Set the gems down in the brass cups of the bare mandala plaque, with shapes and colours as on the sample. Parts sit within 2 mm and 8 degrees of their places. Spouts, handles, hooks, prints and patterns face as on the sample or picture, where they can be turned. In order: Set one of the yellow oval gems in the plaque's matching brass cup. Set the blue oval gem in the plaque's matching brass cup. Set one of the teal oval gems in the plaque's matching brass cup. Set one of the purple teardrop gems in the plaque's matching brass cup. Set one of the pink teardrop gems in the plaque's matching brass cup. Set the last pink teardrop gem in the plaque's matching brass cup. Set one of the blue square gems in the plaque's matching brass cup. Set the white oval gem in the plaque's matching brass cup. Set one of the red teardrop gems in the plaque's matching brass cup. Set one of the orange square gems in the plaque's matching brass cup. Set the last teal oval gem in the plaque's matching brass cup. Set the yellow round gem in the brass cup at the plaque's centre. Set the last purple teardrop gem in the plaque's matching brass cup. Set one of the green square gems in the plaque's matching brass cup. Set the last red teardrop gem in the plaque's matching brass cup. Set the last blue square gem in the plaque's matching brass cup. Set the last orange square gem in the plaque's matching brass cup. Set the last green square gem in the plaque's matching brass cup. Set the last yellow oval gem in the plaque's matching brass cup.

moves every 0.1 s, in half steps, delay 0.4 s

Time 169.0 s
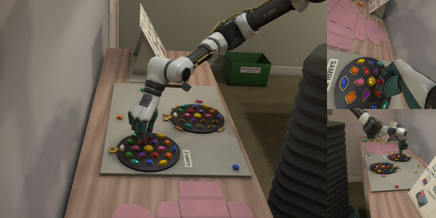C529 R495663491500600500452500412005t515531625i516559626m507544569r490541561l479540555e567597563

R528498520500466500500
R534498529500454500500
R541498538500442500500
R549498543500432500500
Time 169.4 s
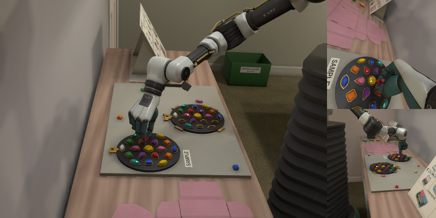C529 R496663492500600500455500411005t516531625i516560626m507544569r490541560l479540555e566597563

R552498545500426500500
R556498546500422498500
R558498548500420498500
R558498550500418498500
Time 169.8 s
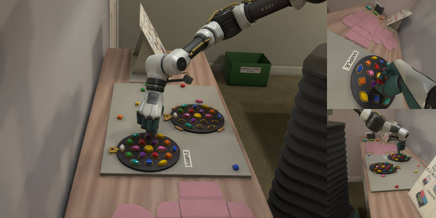C529 R503664498499600500487500401005t516531625i516560626m507544569r490541560l479540555e563589569

R558498550500420498500t500506499m500500499
R558498550500420498500
R558498550502420498500
R556498550502420500500
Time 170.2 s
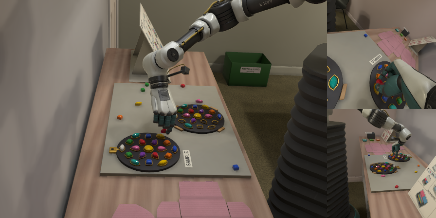C529 R514664508499600500539500408005t516531625i516560626m507544569r490541560l479540555e560582571

R558498548502420500500
R558498550502420498500
R556498550502420498500
R558500550502420498500
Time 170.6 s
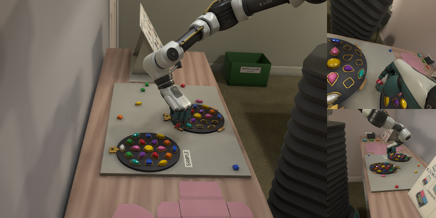C529 R524664517499600500581500441005t516532625i516560626m507544568r490541560l479540555e560582572

R556500548502420500500
R556500548500422500500
R549502543500432500500
R540504534502446500500
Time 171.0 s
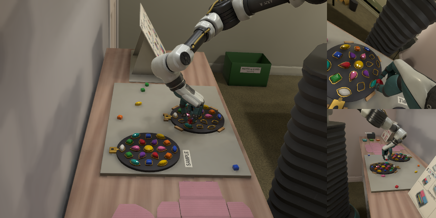C529 R535665527499600499600500492005t516532625i516560626m507544568r490541560l479540555e562582574

R527508522502464500500
R517510510502478498500
R507510505
R502506498
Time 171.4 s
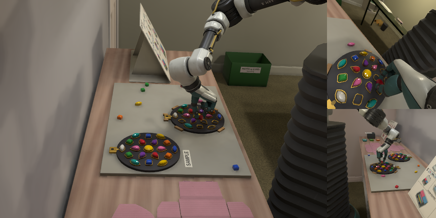C529 R545666536499600499591501541005t516532625i516560626m507544568r490541560l479540555e565580579

R500502498
hold
R500498498500500502500
hold
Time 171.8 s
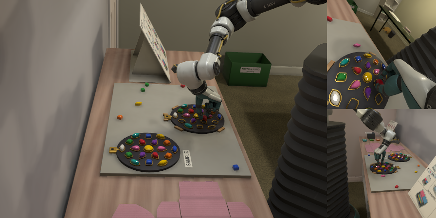C529 R548668539500600500585500553005t516532625i516560626m507544568r490541560l479540555e569584580

hold
hold
hold
hold
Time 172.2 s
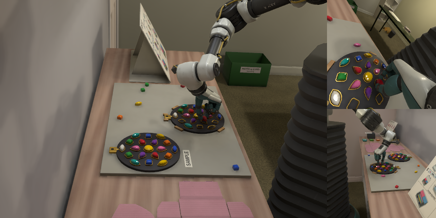C529 R548668539500600500585500553005t516532625i516560626m507544568r490541560l479540555e570586580

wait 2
R500500498500502500500
R500504498500504500500
R500508498
R503508496
R503506496
hold
R500500500
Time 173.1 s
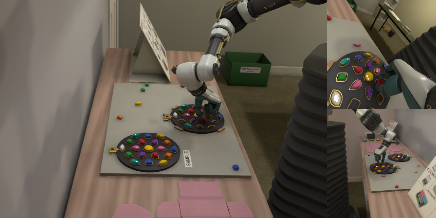C529 R548669539500600500586501551005t516532625i516560626m507544568r490541560l479540555e570586580

hold
hold
hold
Rt500502499i500498499
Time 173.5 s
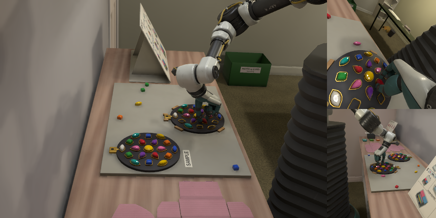C529 R548671538500600500586501551005t515532625i516560626m507544568r490541560l479540555e572589579

Rt500499500i500499500
Rt500498500i500502500
Rt500496500i500504500
Rt500494500i499508500m500500502r500500501l500500501
Rt500496500i499507500m500499503r500500502l500499502
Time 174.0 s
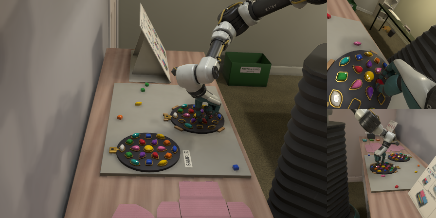C529 R548671539500600500586501551005t515532625i516560626m507544568r490541560l479540555e572589579

Rt500499500i499504500m500499504r500500503l500499503
Rm500499503
R503492496500502498500m500500502r500500502
R503482496i500499500m500500502r500500502l500500502
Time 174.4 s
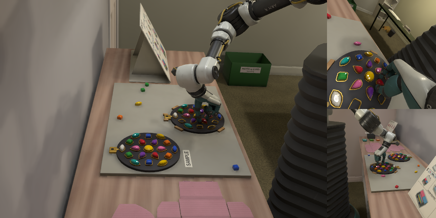C529 R548671539500600500586501551011t515528625i516564626m507544568r490541561l479540555e572589579

R504474486500510500500
R508470467500526500500
R514474441500548500500t500499500i500501500m499501501r500499501
R519482416500568500500l501500500
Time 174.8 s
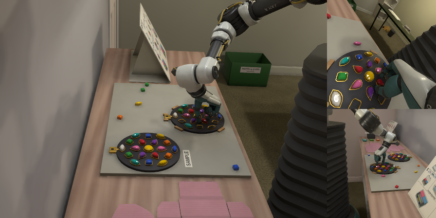C529 R548671539500600500586500551014t515527625i515568626m507543572r490541564l478539558e571588579

R523490402500580500500
R526494397500586500500
R526496397500586500500
R528498397498588500500
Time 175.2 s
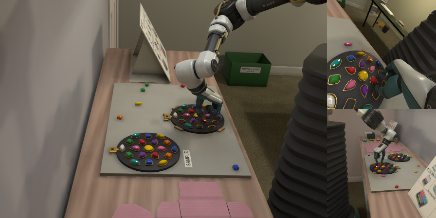C529 R550666533500600500593500536013t515527625i515567626m507543574r490541565l478539559e567583579

R528498397498588500500
R528498397498586500500
R526498397498586500500
R526498395500586502500
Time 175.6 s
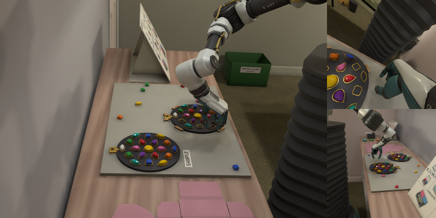C529 R554665514500600501598500481015t515526625i515568626m506544574r490540566l479539559e567587577

R525496402500580502500
R521496418498568502500
R516498440500552502500
R512498457500536502500
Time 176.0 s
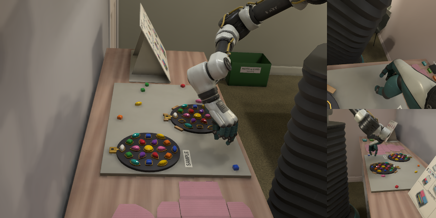C529 R559665494501600500571500429015t515526625i515568626m506544574r490540566l479539559e574594576

R507498475500520502500
R504498486500510502500
hold
R501498496500502500500
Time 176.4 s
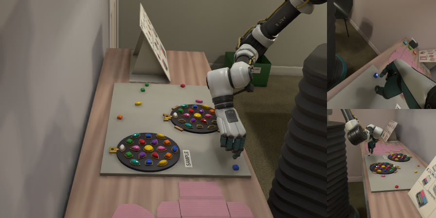C529 R563665478501600500531500405015t515526625i515568626m506544574r490540566l479539559e592611569

hold
hold
hold
R509504493
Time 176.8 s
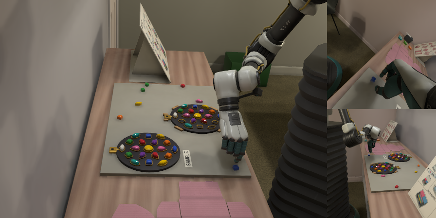C529 R564665474500600500521500402015t515526625i515568626m506544574r490540566l479539559e598615565

R514510488500502500500
R516520484
R514526486
R509530491
R504528497
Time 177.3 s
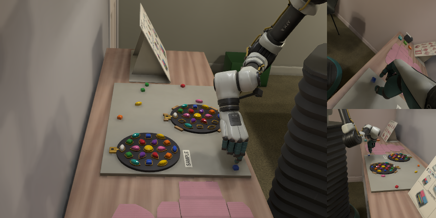C529 R565665474500600500521500402015t515526625i515568626m506544574r490540566l479539559e598616565

R500520500
R500510500t500507500i500494500
R500504498
Ri500493500
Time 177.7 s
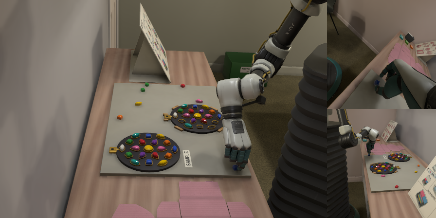C529 R567671472500600500520500402015t515526625i515568626m506544574r490540566l479539559e605619560

Rt500506499i501492499
Rt500505499i501491499
Rt500503500i501493499
Rt501504499i501493498m500500499r500500499
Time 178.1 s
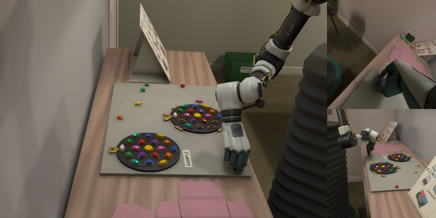C529 R567673472500600499520499402008t515531625i515565626m506544574r490540566l479539559e606620559

Ri501493497m501500497r500500497l500500498
Rt501507498i501491498
R502492500t500507498i501492498m500500497r500500497l500500497
R502480502502504500500m500500497r500501498
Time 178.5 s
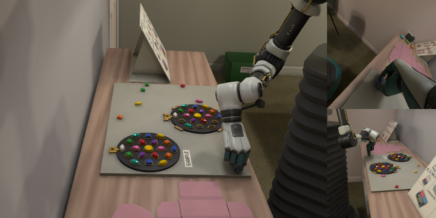C529 R567673471500600499520499402005t515533625i516562627m506544574r490540566l479539559e606620559

R494466513502514500500
R488460529502526500500m500500497r499501498l500501498
R479466552500546500500
R472478571500564500500
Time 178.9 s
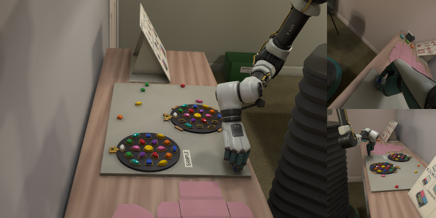C529 R567672472500600500520500402004t515533625i516561626m506544571r490540563l479539557e606620559

R469488579500570502500
R470494575500568502500
R472498571500566502500
R473500569500564500500
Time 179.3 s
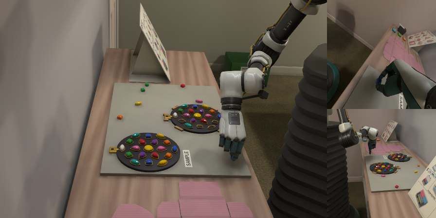C529 R563666480500600501496501400004t515533625i516561626m506544568r490541561l478540555e603615569

R473500567500564500500
R471500567500564500500
R471498569502564502500
R468498572502566502500
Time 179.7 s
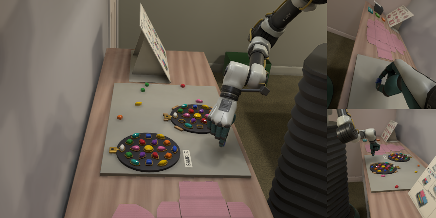C529 R557665495500600500452500412004t515533625i516561626m506544568r490541560l478540555e604603585

R467500578502572500500
R465502580500574500500
R470502571500566500500
R474504557502554500500
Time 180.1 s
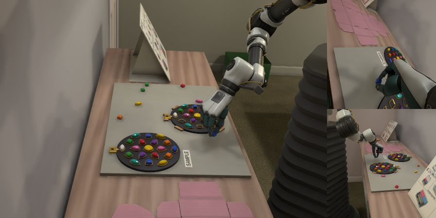C529 R552665509500600500420500440004t515533625i516561626m506544568r490541560l478540555e603594593

R483510538502538500500
R491512523502524500500
R499510508
R500506500
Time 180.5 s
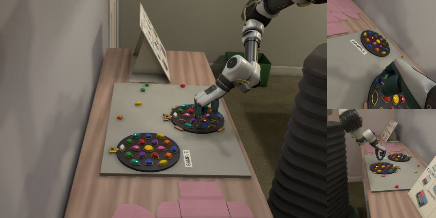C529 R546666524500600499402500481004t515533625i516561626m506544568r490541560l478540555e597585597

Rt502507498
hold
hold
hold
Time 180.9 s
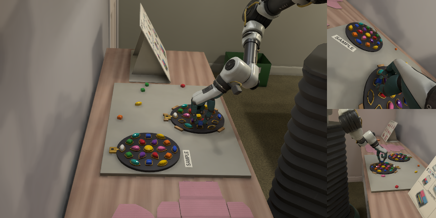C529 R544668529500600500400500496004t515533625i516561626m506544568r490541560l478540555e598586597

hold
R501498496
hold
hold
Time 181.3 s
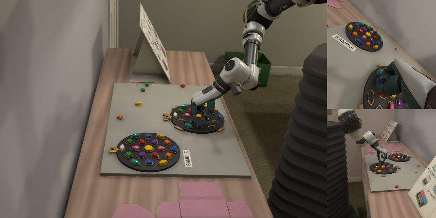C529 R544668528500600500400500496004t516533625i516560626m506544568r490541560l478540555e599587597

hold
R502502498
R502506498
R502510498
R501510496
R501506496
R500502498
hold
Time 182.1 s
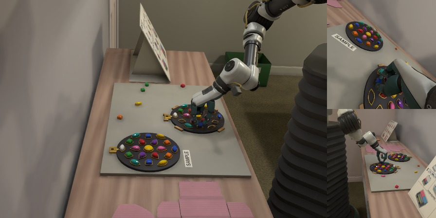C529 R544669529500600500400500496004t516533625i516560626m506544568r490541560l478540555e600588597

hold
hold
Rt500504499i500497499
Rt500501500i500501500
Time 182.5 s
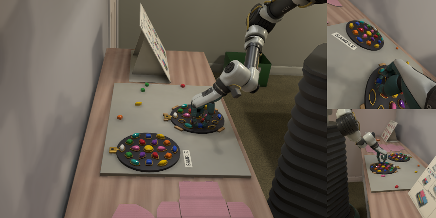C529 R544671529500600500400500496004t516533625i516560626m506544568r490541560l478540555e602590596

Rt500498500i500502500
Rt500496500i500504500
Rt500493500i499506500m500500502r500500501l500500501
Ri499506499m500499503r500500502l500499502
Rt499498499m500499504r500501503l501498503
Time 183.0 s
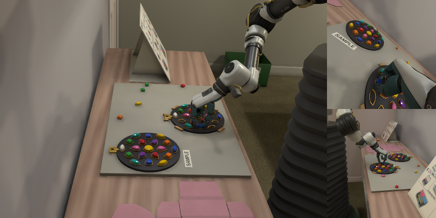C529 R544671529500600500400500496005t516532625i515561626m506544568r490541560l478540555e602590596

Rm500499503r500500503l501499503
R501492496t500501500i500499500m500500502
R501484496t500501500m500500502r500500502
R488476498500502502500r500500502l500500501
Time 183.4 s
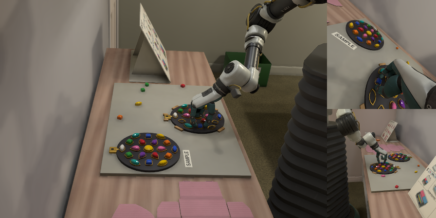C529 R544671529500600500400500496013t516526625i515566626m506544569r490541561l478540556e602590596

R465470503500506502500m500501502l500500501
R430474509500512500500t500499500i500501500r500499501
R395482514500518498500
R372492519500522500500
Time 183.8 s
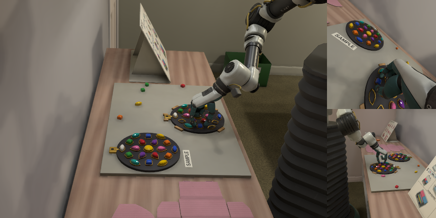C529 R544670529500600500400500496013t515527624i515568625m507543572r490541564l479539558e601589596

R364494520502522500500t500499500
R364494522502524502500
R366492522500524502500
R368494523500524502500
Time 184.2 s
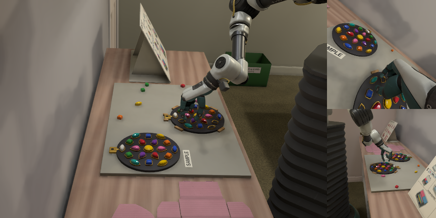C529 R532666531500600500400500503014t515527624i515568625m507544574r490540566l478539559e579575595

R370494523502522500500
R380498520502520500500
R397498516502516500500
R422500510500514502500
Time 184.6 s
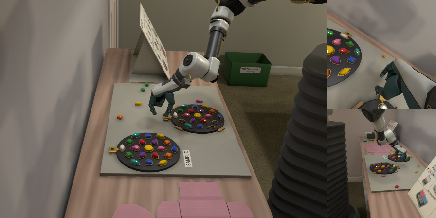C529 R504665536500600500402500519015t515526624i515568625m507544574r490540566l478539559e568573587

R451500505
R473500502502504500500
R488498500502502500500
hold
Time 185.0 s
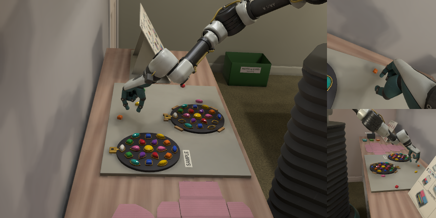C529 R480665541500600500406500533015t515526624i515568625m507544574r490540566l478539559e568589575

R500498498
hold
hold
hold
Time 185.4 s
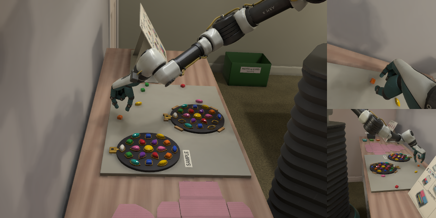C529 R472665542500600500407500537015t515526624i515568625m507544574r490540566l478539559e566594567

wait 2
R504496501
hold
R504494501
hold
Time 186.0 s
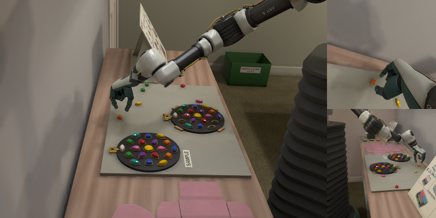C529 R471665542500600500407500537015t515526624i515568625m507544574r490540566l478539559e566594567

hold
hold
R497510494500498500500
R493526489500494500500
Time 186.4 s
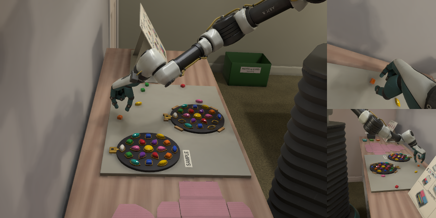C529 R472665542500600500407500537015t515526624i515568625m507544574r490540566l478539559e566594567

R494536487
R497534492500496500500
R501522494
R502512498t500505500i500495500
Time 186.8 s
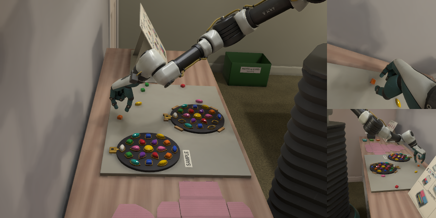C529 R471666541500600500407500536015t515526624i515568625m507544574r490540566l478539559e566594566

hold
hold
Rt500504500i500494500
Rt500504500
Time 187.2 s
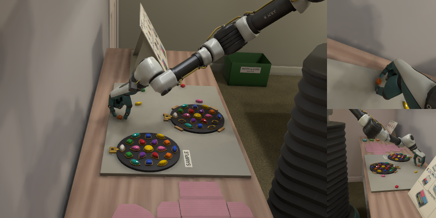C529 R470673540501600500406501534015t515526624i515568625m507544574r490540566l478539559e567600559

Rt500504500i501494500
Rt500504500i501492499
Rt500500499i501495499
R504500499500500500500t500504499i501492498m500500498r500500499l501500499
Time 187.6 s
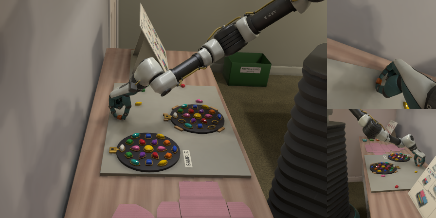C529 R470673540500600500406500534008t515531624i515564626m507544574r490540566l478539559e567600558

Rm500500497r500500497l501501498
R504498499t501506499l501500497
R504490499m500500497r500500497
R506478499m500500497r500500497l500500498
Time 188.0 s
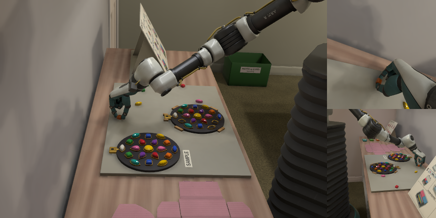C529 R470673540500600500406500534005t515532624i515562626m507544574r490540566l478539559e567600559

R520462501m500500497r500501498
R542454500500502500500
R579464499500504500500
R607478496500506500500
